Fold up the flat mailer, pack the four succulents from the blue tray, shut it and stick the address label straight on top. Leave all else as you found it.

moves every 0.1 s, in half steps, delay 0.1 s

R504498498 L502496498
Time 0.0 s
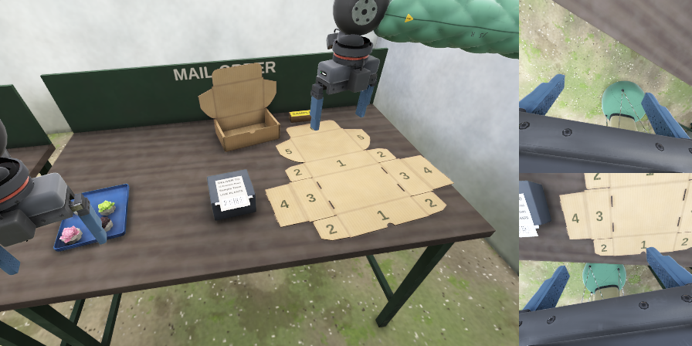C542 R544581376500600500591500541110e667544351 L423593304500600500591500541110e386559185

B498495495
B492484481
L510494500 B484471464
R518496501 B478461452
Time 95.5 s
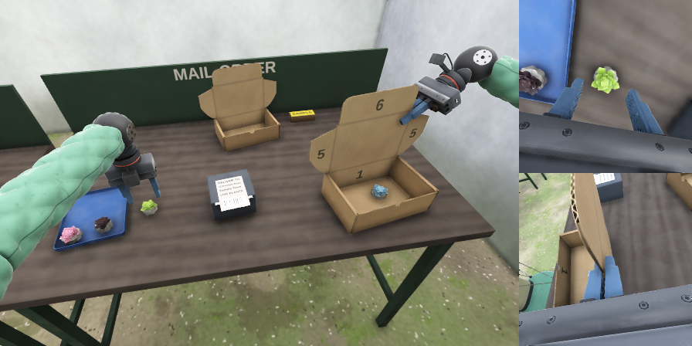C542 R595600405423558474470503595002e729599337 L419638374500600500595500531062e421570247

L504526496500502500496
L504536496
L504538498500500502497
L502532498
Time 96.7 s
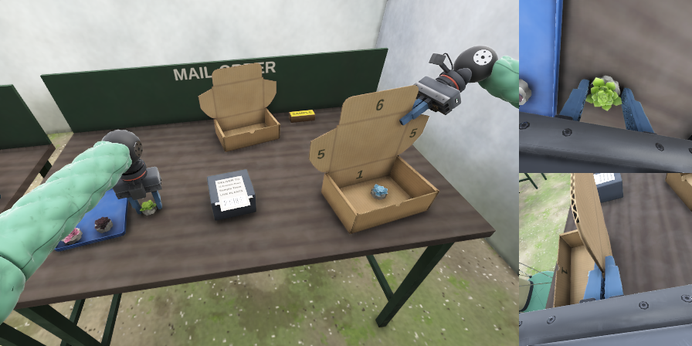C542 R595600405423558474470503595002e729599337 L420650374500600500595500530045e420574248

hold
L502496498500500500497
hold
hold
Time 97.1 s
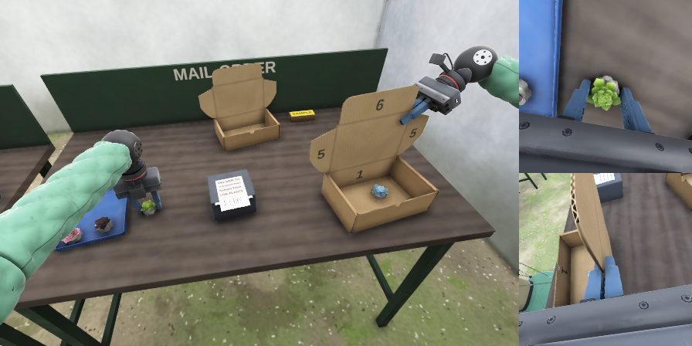C542 R595600405423558474470503595002e729599337 L420650374500600500595500530042e420575248

hold
L502496498502500502497
L502496498502500502496
L502494498500500500500e509500522
L502486500e511496522
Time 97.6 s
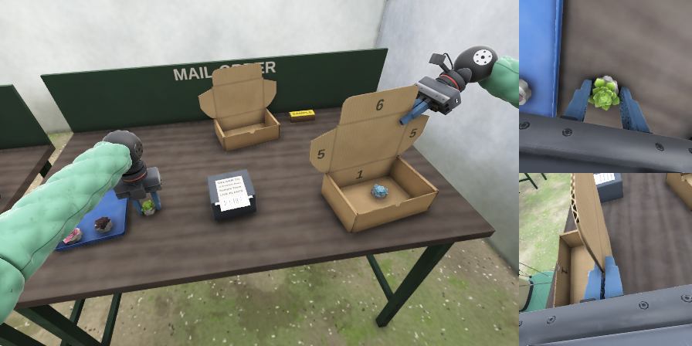C542 R595600405423558474470503595002e729599337 L420650374500600500595500530039e420574247

L502460500e511488518
L504430498e511480514
L520402495e512472510
L544394490e514464511
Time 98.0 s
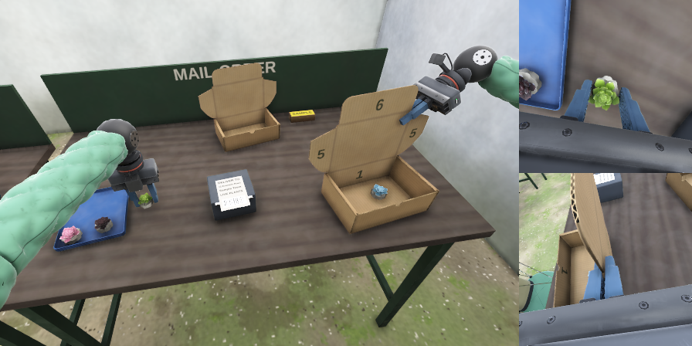C542 R595600405423558474470503595002e729599337 L421637374500600500595500530039e421569246

L581420485e512470509
L613456483e512478510
L629480479e511484514
L629488477e513486521
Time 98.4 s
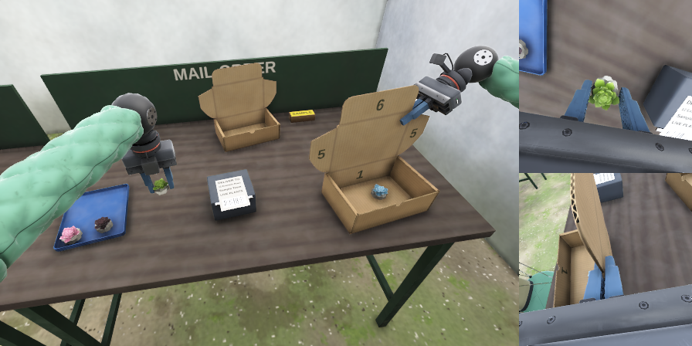C542 R595600405423558474470503595002e730599337 L439626371500600500595500530039e422564245

L631490478e517486529
L631492478e519484531
L633490478e522482537
L631488480e526480541
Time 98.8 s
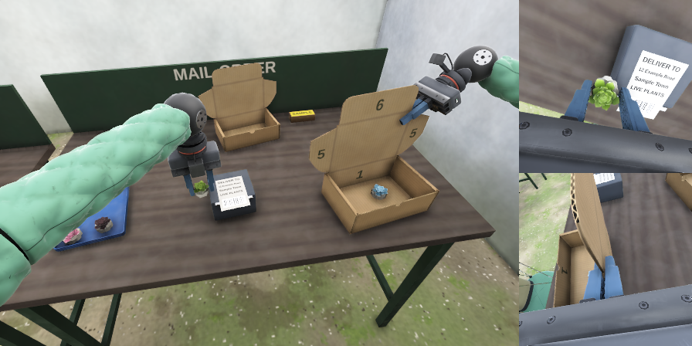C542 R595600405423558474470503595002e729599337 L470624366499600500595500530039e425558247

L629490479e530480545
L631490478e534480549
L633490478e538478554
L631490480e542478558
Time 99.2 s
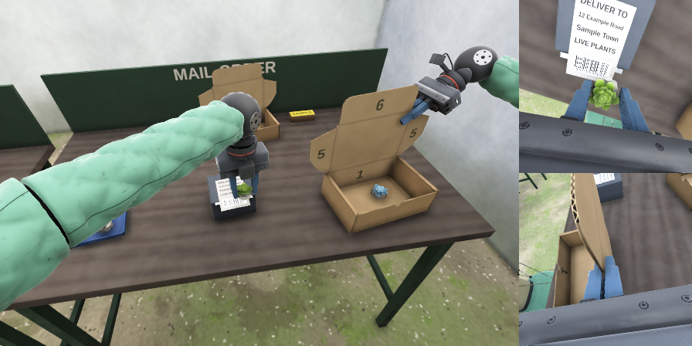C542 R595600405423558474470503595002e729599337 L494623362499600500595500530039e429554252

L631490484e547476564
L633492488e555476570
L628494499e563480577
L628496509e573482583
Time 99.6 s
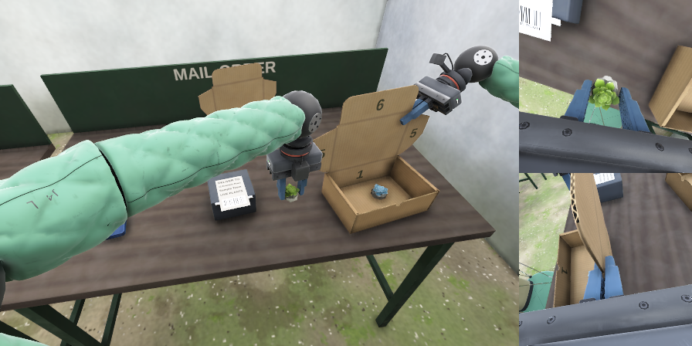C542 R595600405423558474470503595002e729599337 L523621359499600500595500530039e438547263

L627496517e580484585
L629498521e586488588
L627498523e590492586
L627496523e595496584
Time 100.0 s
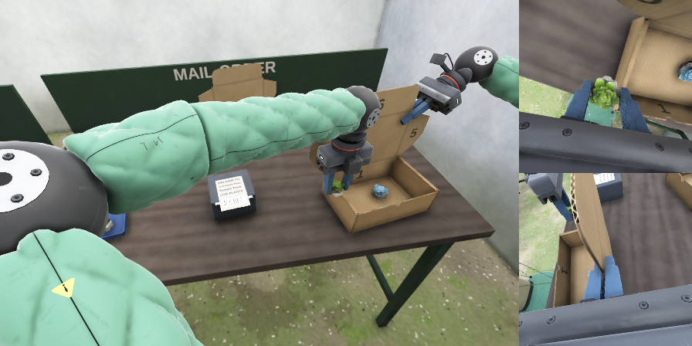C542 R596600405422557474470503595002e729599337 L554621364499600500595501530039e459541283

L627496523e599498580
L623500523e599504574
L619510521e599512572
L613530521e597524570
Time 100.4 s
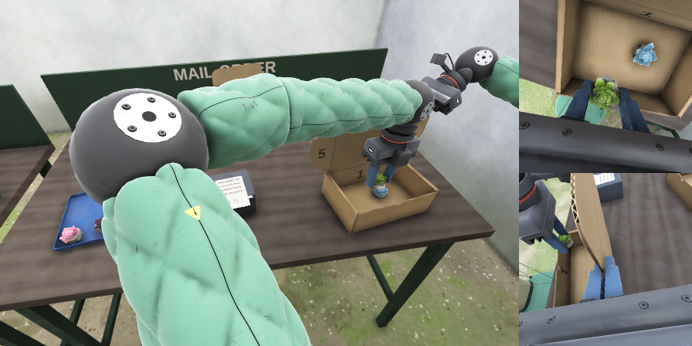C542 R596600405422557474470503595002e729599337 L582623370499600500595501530039e481539298

L576568513e568542559
L538602506e540558550
L510600500e520558539
L500580498e511550528
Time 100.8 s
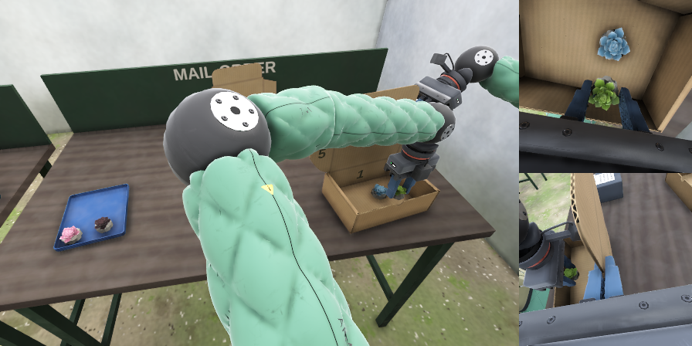C542 R596600405423558474470503595002e729599337 L593641372500600500595500530039e490547307

L498548498
L500526496
hold
hold
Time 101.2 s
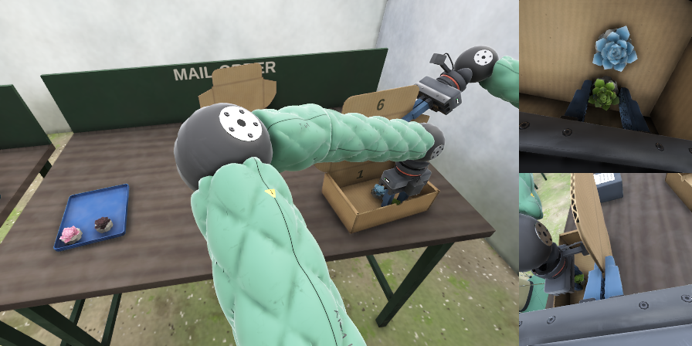C542 R596600405422557474470503595002e729599337 L593649372500600500595500530039e491551309

hold
L498498498
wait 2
L496498498
hold
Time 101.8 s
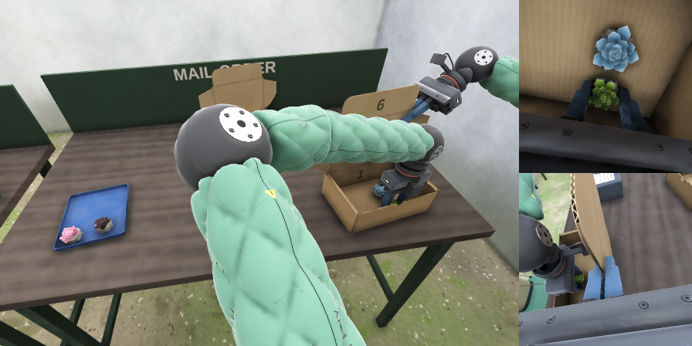C542 R596600405423558474470503595002e729599337 L593649372500600500595500530039e491551309

L496498498
hold
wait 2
L498496498500500500524
L498494498
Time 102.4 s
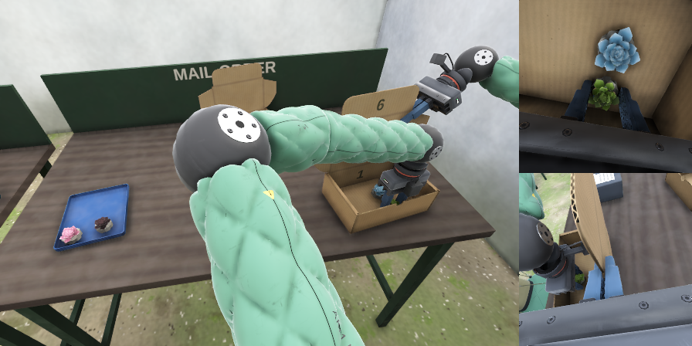C542 R596600405423558474470503595002e729599337 L592649372500600500595500530039e490551309

hold
hold
hold
L500492498
L500464498
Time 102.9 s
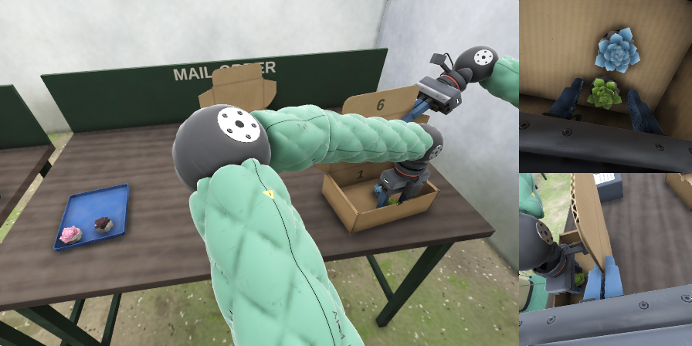C542 R596600405423558474470503595002e729599337 L592649372500600500595500530063e490551309

L498430496e500480492
L488398495e493464480
L472384493e481462471
L435410485e452478462
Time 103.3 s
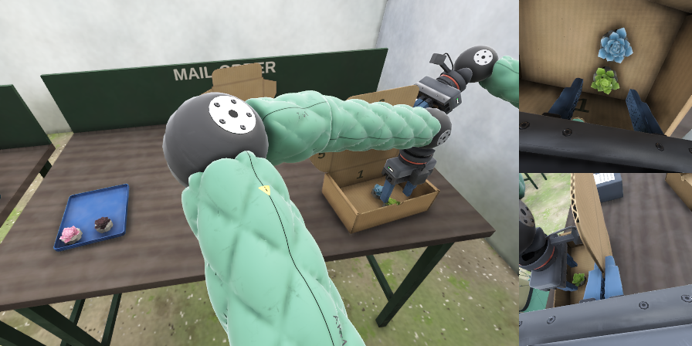C542 R596600405423558474470503595002e729599337 L591633372500600500595500530063e487542303

L397444478e424492453
L373476473e408508448
L369490472e406516444
L369494472e410520442
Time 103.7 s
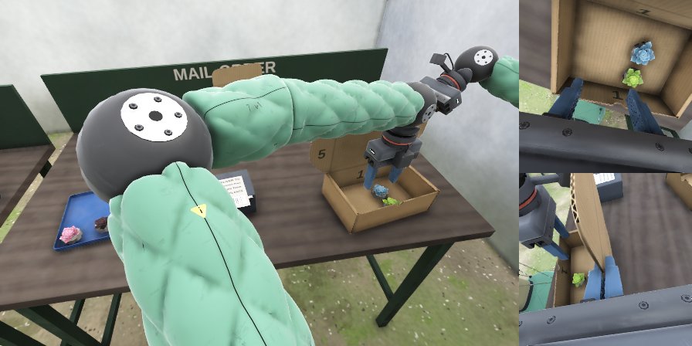C542 R595600405423558474470503595002e729599337 L569622367500600500595500530063e467540290

L373494473e416522440
L371496473e417526436
L367496472e421530435
L371494475e429528435
